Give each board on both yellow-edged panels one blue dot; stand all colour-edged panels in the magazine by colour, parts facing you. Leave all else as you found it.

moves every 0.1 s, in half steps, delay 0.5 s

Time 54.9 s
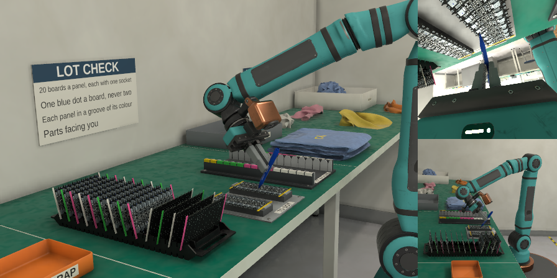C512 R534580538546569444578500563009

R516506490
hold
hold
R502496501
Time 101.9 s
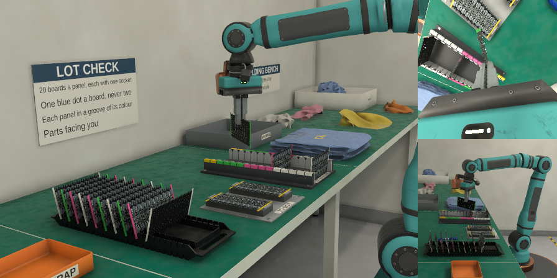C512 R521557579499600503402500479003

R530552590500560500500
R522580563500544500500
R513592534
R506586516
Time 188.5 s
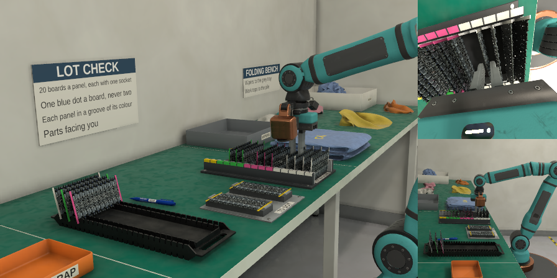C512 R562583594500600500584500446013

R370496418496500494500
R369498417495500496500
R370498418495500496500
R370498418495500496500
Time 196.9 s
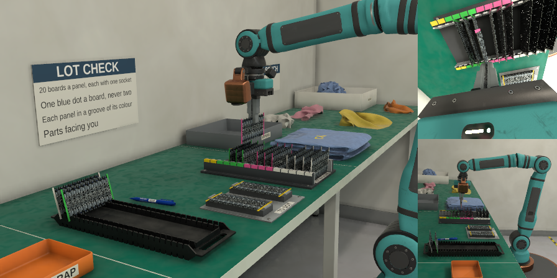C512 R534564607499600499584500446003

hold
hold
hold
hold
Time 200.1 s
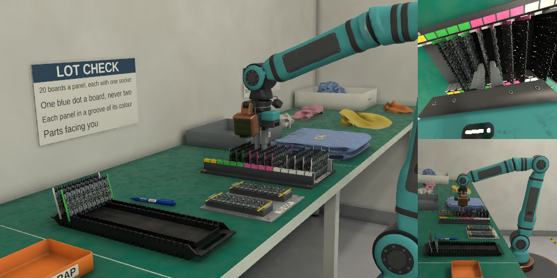C512 R537583610500600500584500446013

R381496398496498494500
R381496398495500496500
R381498398494500495500
R381498398494500495500
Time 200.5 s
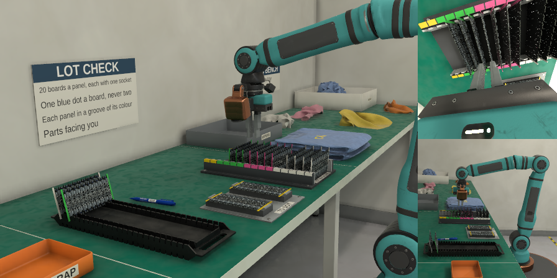C512 R527572602502600499584498445013

R381498398494500495500
R381498398495500496500
R381498398495500496500
R381498398496500494500
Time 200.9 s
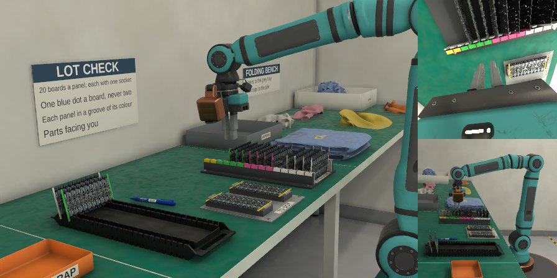C512 R510571589506600498584494446013

R381498398494500493500
R381498398
R381498398494500495500
R381498398495500496500
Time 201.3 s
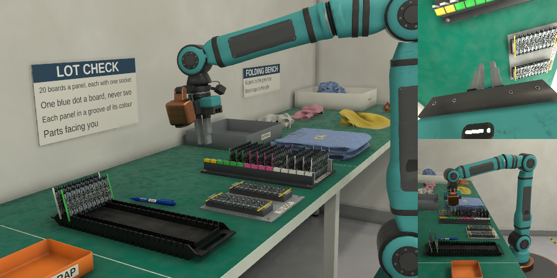C512 R492570573509600495584490446013

R383498399494500493500
R382498401
R382496401496498494500
R382496401495498496500
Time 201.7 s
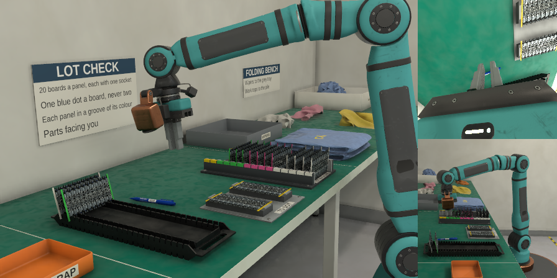C512 R470570556513599493583486446013

R383498399494500495500
R385500400494500495500
R397508412495500496500
R418518428497500497500
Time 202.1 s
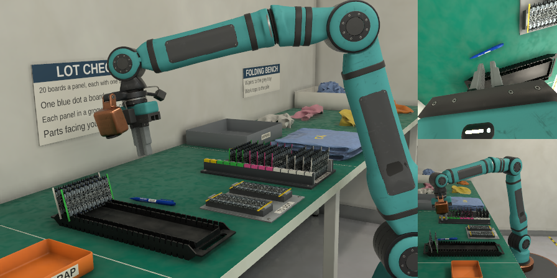C512 R451570541516598491583482447013

R445522451
R473514472498500499500
R490506489
hold
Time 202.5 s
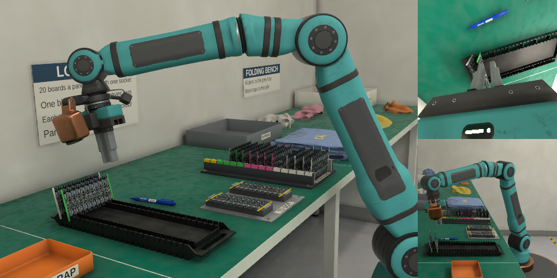C512 R433570525519597488582478448013

hold
hold
hold
hold
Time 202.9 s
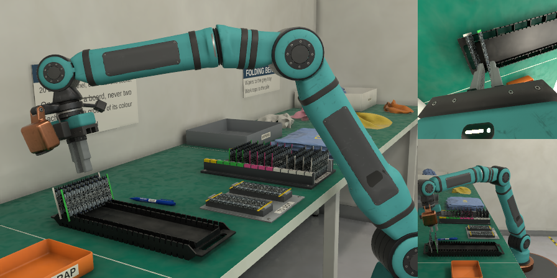C512 R423573517521597487582476448013

hold
hold
R504496502
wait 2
R507516499
R511538496
R514556493
R514556493
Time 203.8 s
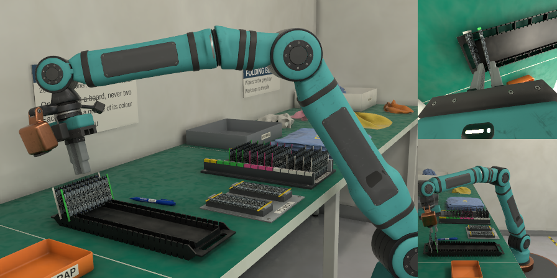C512 R423574517521597487582476448013

R511540494
R508520497500500500500
hold
hold
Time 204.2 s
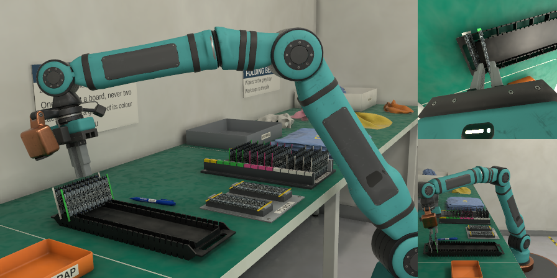C512 R424578517521597487582476448013

hold
R502496501500500500486
hold
hold
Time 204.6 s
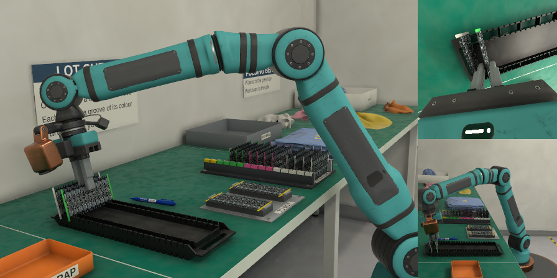C512 R425584516521597487582475448013

hold
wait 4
R503494499
R503484499503500503500
R503466499505500509500
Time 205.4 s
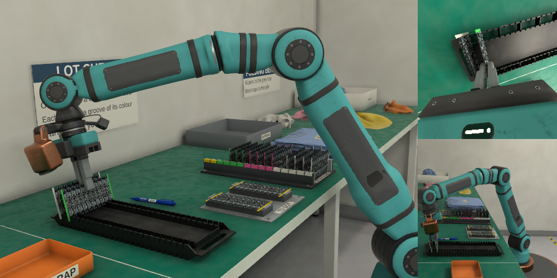C512 R425584517521597487582475448003

R503440499509500515500
R505416502513500521500
R516396514516500527500
R530386531517500530500
R553402559515500526500
R574432584510500518500
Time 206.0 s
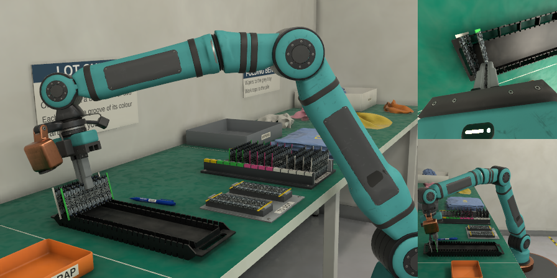C512 R425581517519597489582478448003

R589464604
R597484611503500503500
R600492615
R600496615
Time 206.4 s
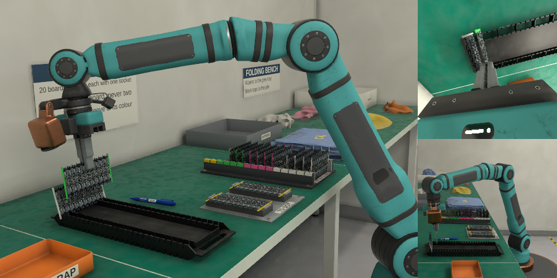C512 R427569518508600496584491447003

R600496615
R600496615
R601496616
R602496614
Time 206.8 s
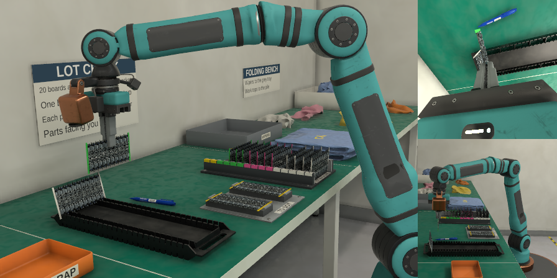C512 R440560534500600499584500446003

R601496616
R600496615
R600496615
R600496615
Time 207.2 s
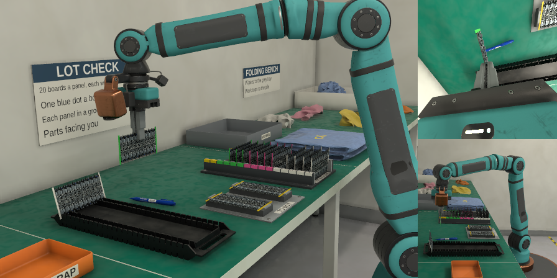C512 R454560550500600500584500446003

R601496616
R601496616
R601496616
R600496615
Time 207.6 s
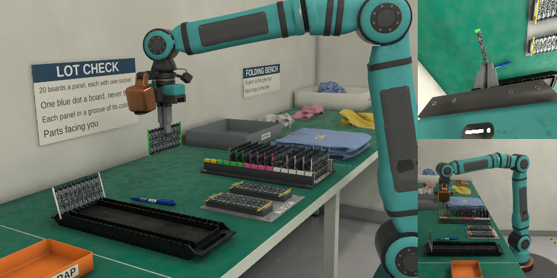C512 R469560568500600499584500446003

R600496615
R600496615
R600500615501502498500
R596508613
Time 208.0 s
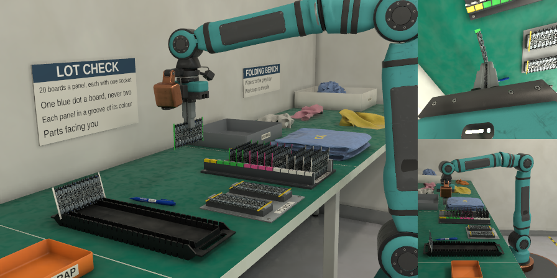C512 R485560586500600499584500446003

R583532599
R566560578
R543578550
R523578526
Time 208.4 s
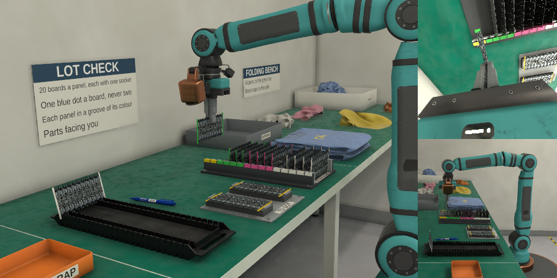C512 R502560606499600499584500446003

R509556509
hold
hold
hold
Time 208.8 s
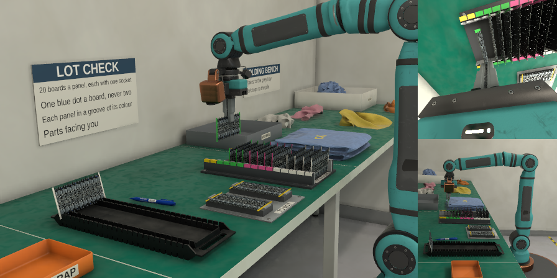C512 R515565621500600499584500446003

R503498499
hold
hold
R502512501
